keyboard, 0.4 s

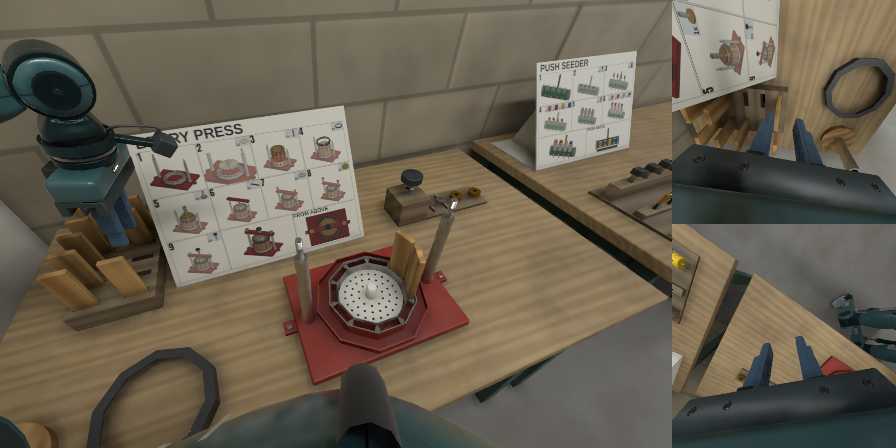R 526 208 302, -1 100 0, -39 0 -92, 33. L -320 294 302, -15 99 -3, 21 0 -98, 27. Base. Head 5 43. Camera 492, 0 68 73, 100 0 0

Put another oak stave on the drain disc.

L> a45 f59 s5 k1 q7 j2
